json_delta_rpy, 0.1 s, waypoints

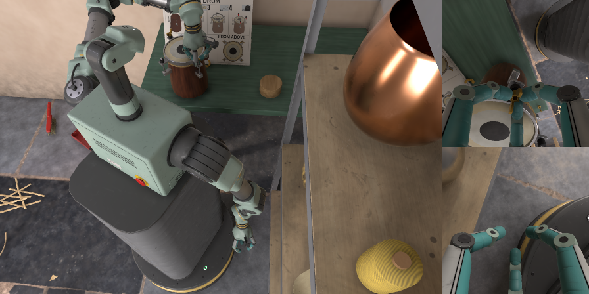R 88 -315 333, -34 -25 -91, -28 95 -15, 36, tips 0 -26 146, 22 13 147, -22 13 147. L 474 130 992, 0 0 -100, -85 -53 0, 10, tips 0 14 131, 13 -6 132, -11 -4 132. Base. Camera -249 -478 1839, 43 31 -85, 53 -85 -4

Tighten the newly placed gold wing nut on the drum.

{"right": {"position": {"x": 0.4, "y": 0.5, "z": 0.6}, "thumb": {"thumb_x": 0.0, "thumb_y": 0.0, "thumb_z": 0.6}, "index": {"index_x": 0.7, "index_y": 0.1, "index_z": -0.1}, "middle": {"middle_x": 0.5, "middle_y": 0.2, "middle_z": -0.1}}, "left": {"position": {"x": 0.7, "y": 0.0, "z": -0.2}, "rotation": {"roll": 0.0, "pitch": 0.0, "yaw": -35.9}, "grip": 0.00, "thumb": {"thumb_x": 0.0, "thumb_y": -2.6, "thumb_z": -1.6}, "index": {"index_x": -8.3, "index_y": 5.5, "index_z": -6.1}, "middle": {"middle_x": 8.1, "middle_y": -0.6, "middle_z": -4.0}}, "base": {"forward": 0.3, "left": -0.5, "turn_left": 0.1}}
